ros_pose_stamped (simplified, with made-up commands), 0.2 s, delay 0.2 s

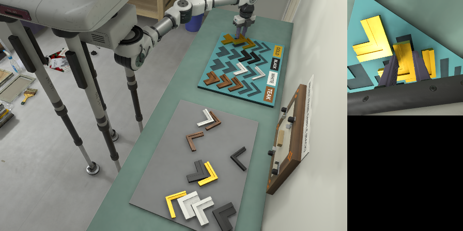R 627 574 55, 0 0 -100, 71 70 0, 28. Base. Camera 721 -730 896, -22 58 -79, 93 36 0
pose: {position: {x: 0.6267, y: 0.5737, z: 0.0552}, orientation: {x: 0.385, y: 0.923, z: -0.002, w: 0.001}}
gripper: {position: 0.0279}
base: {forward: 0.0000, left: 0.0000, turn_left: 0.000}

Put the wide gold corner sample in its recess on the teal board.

pose: {position: {x: 0.6272, y: 0.5785, z: 0.0450}, orientation: {x: 0.381, y: 0.925, z: -0.001, w: 0.000}}
gripper: {position: 0.0179}
